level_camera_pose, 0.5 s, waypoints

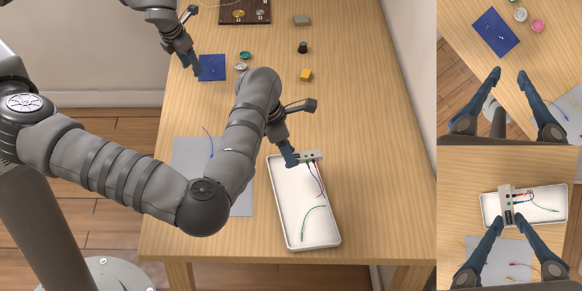R 128 946 836, 32 95 6, 17 1 -99, 26. L -126 968 1228, 24 94 23, 65 2 -76, 39. Camera 1872, -4 73 68, 100 5 0
R532737459532595506517501401026 L468742557524594523565502424039

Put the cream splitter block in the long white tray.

R530754468532595504512500401000
